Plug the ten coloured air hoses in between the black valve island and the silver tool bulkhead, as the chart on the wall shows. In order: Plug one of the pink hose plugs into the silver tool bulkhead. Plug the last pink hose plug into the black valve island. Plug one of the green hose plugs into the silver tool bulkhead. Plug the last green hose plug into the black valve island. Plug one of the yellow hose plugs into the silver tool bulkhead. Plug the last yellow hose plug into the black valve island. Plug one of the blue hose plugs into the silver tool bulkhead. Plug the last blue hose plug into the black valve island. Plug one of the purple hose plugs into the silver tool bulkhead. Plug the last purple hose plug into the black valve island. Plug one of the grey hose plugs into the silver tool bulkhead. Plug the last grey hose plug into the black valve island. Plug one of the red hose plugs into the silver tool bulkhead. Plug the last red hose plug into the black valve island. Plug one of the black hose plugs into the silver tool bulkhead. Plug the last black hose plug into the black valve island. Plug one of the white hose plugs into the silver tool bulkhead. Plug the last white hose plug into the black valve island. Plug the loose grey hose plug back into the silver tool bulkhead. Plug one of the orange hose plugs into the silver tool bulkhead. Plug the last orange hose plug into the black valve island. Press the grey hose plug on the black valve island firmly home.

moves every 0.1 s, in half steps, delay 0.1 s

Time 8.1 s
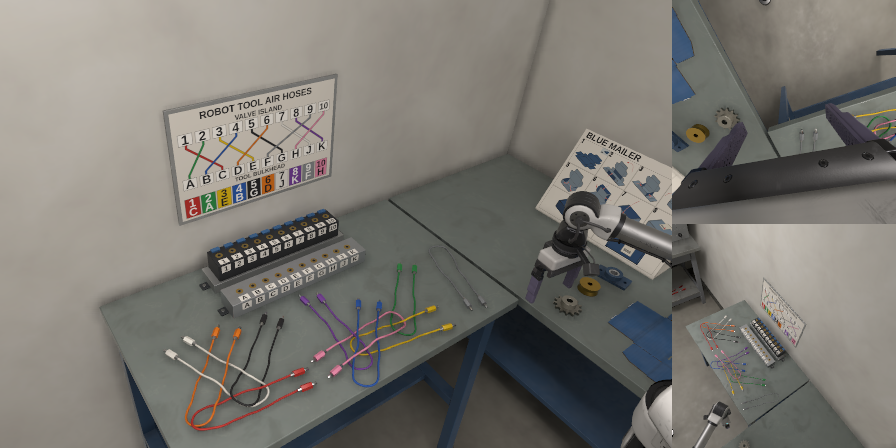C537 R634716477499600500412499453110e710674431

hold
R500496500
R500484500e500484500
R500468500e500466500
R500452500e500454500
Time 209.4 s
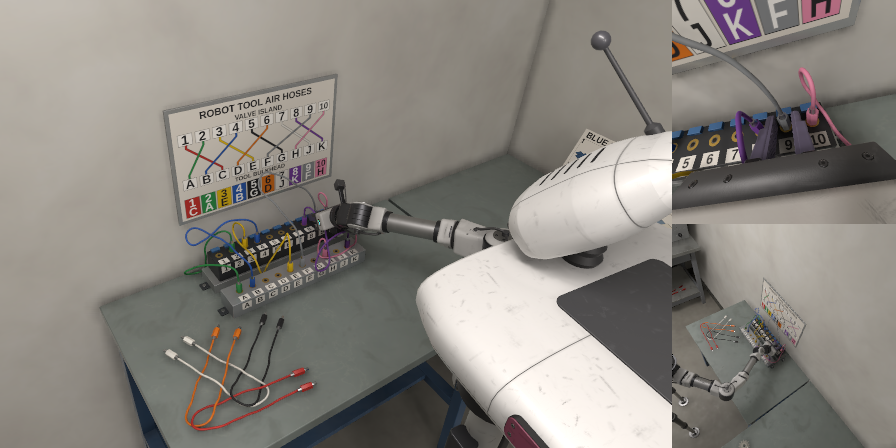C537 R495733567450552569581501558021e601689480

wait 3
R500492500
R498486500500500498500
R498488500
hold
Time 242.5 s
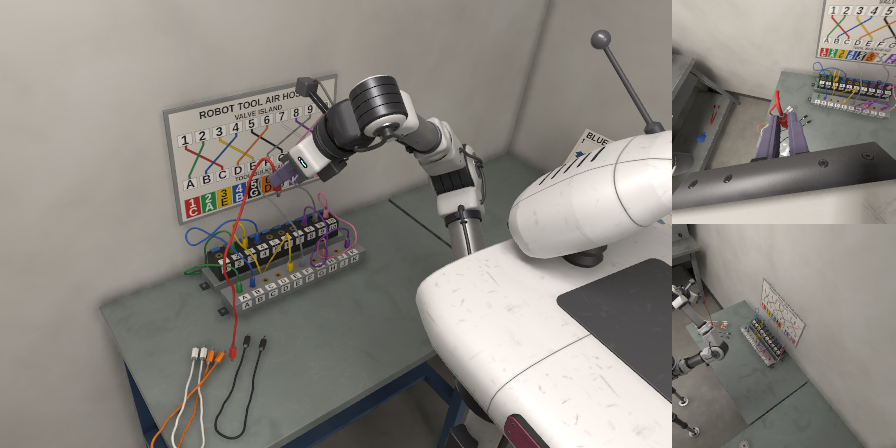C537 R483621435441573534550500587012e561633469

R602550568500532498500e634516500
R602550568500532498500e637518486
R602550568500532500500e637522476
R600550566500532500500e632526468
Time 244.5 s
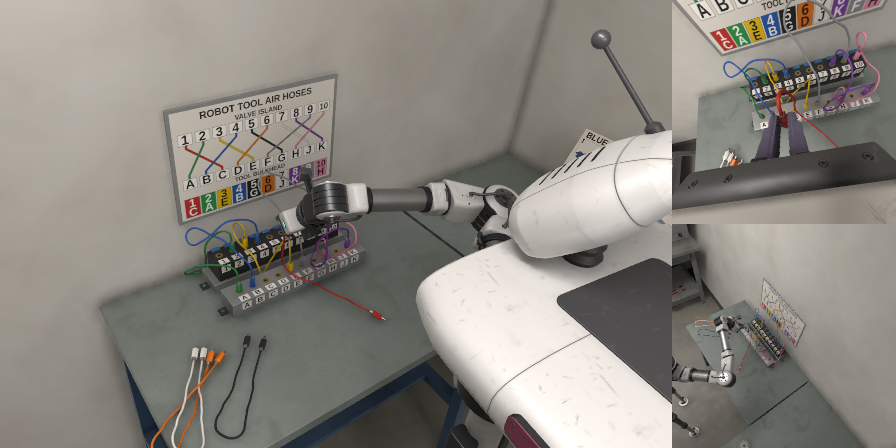C537 R479695498462573556583500556012e591662480

R446606545506496504500
R452604545510496507500
R462596540513498509500
R474584530511498509500
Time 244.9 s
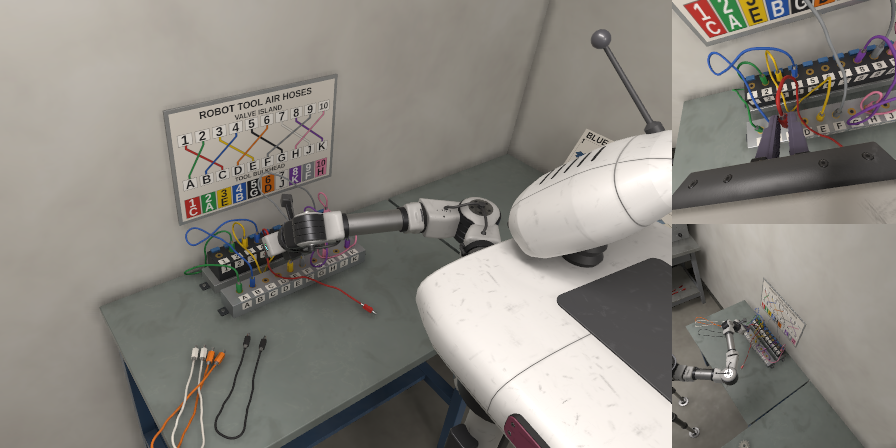C537 R468717507458569559581500558012e583672484

R485572517508498506500
R492562508
R496548504502500502500e496524500
R496534502
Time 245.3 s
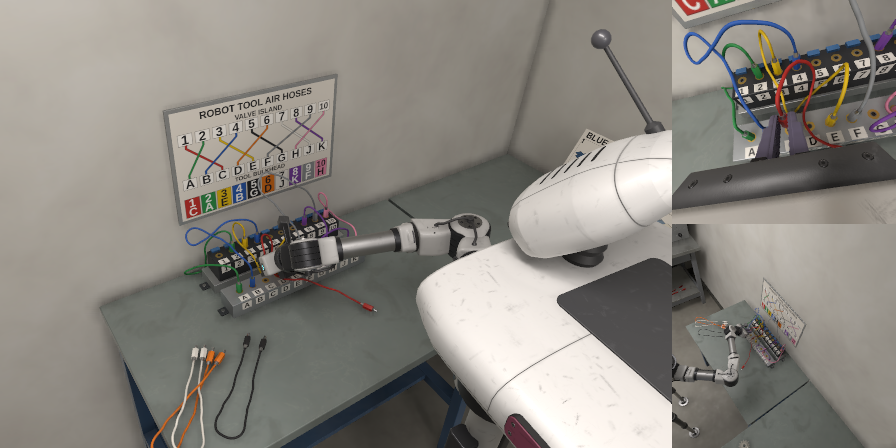C537 R466732510456565562581500559012e581684484

R498516500
R500506500
hold
hold
hold
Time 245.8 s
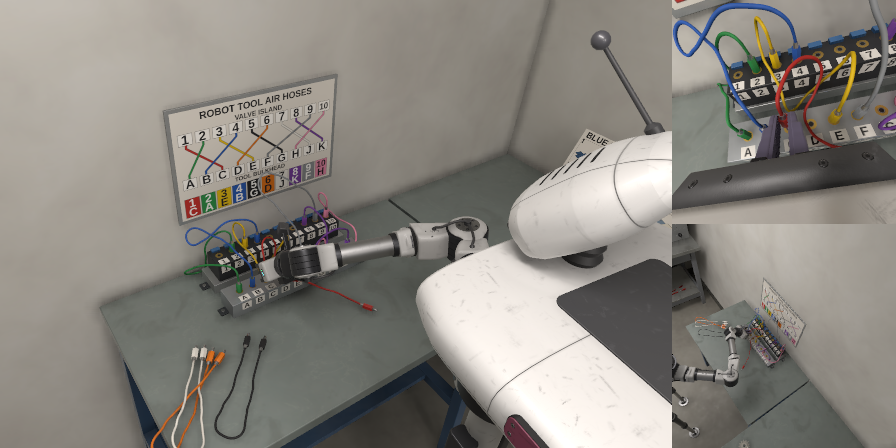C537 R465735510455564562581500558012e581686484

hold
R500500502
R498500504
hold
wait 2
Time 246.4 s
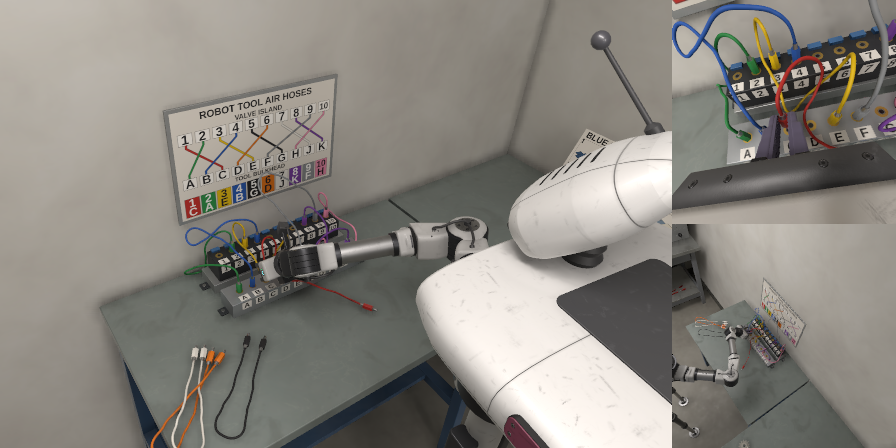C537 R465735511455565562581500558012e581686484

R502506498506500504500
R502512496509500510500
R502518496506500508500
R502518498
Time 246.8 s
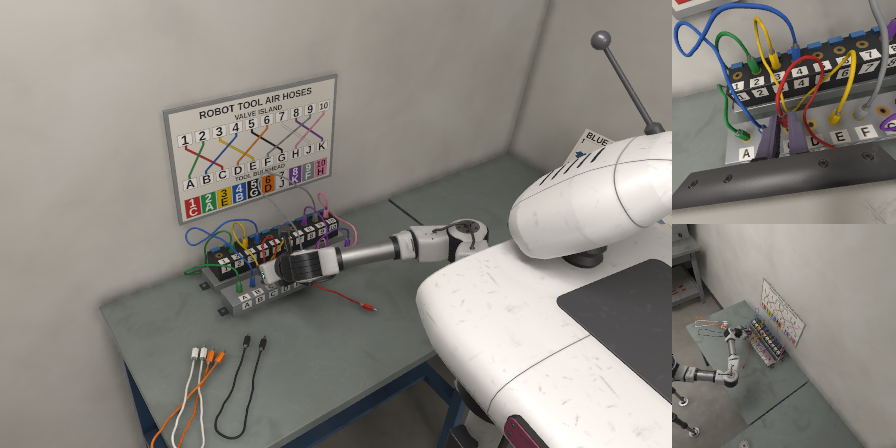C537 R465736511453561564581501558012e582688484

R500522500
R500524500
hold
R500512500
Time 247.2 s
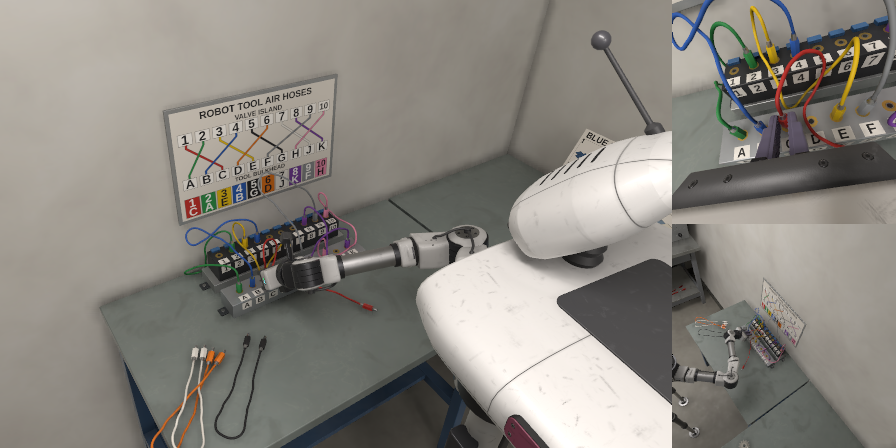C537 R466740511453559565581501558012e582691484

hold
hold
R500518500
R500530500
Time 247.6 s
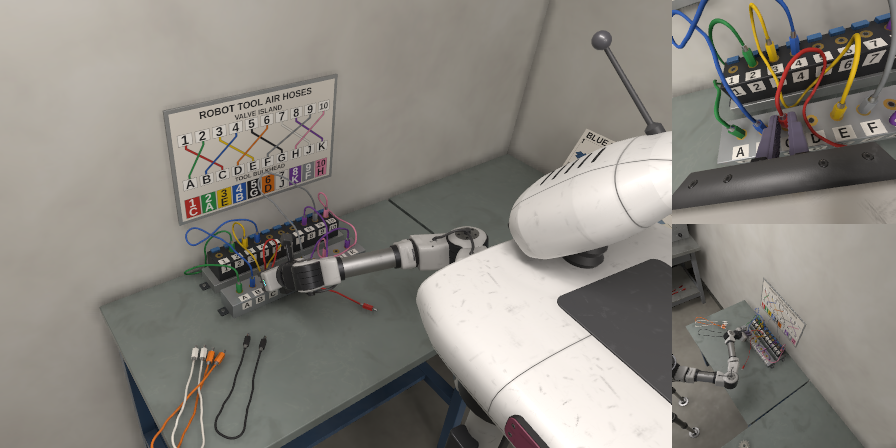C537 R466741510452559565581501558012e582692484

R500538500
R498542500
R500534500e496504500
R500534498
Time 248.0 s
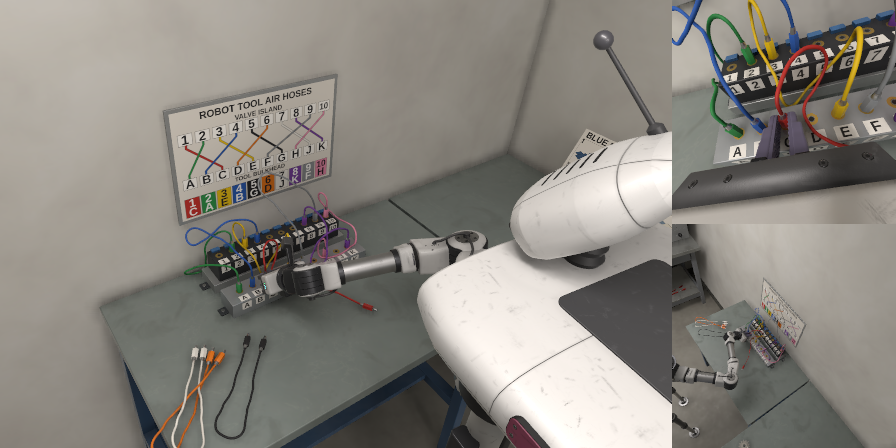C537 R465743511452557566581501558012e582695483

hold
hold
R500514498
R500500498
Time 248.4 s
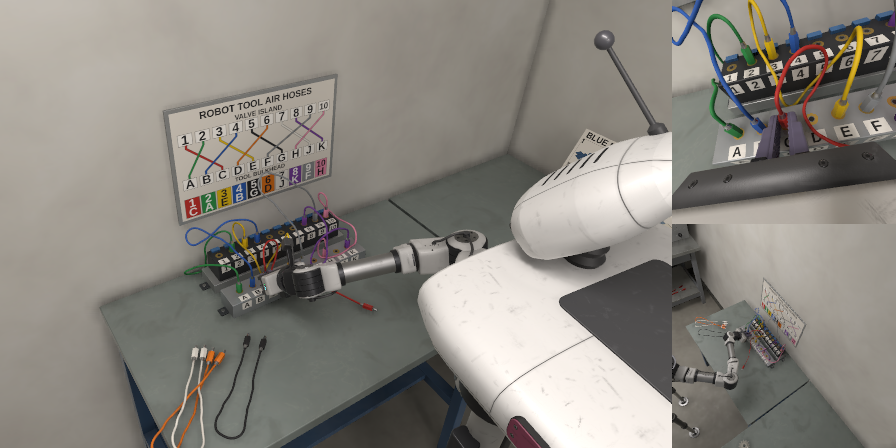C537 R465743511451556567581501558012e582694484

R500496498
hold
hold
R500498498500500500512
R500500498
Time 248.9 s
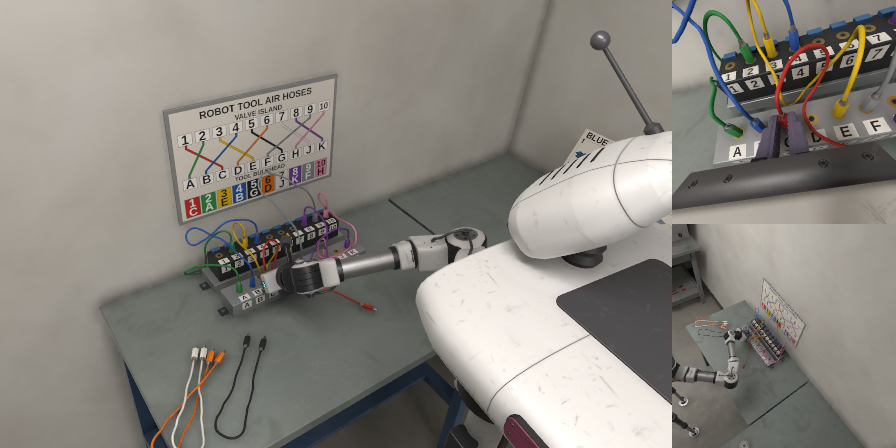C537 R465743511453560565581501558012e582693484

hold
hold
hold
hold
hold
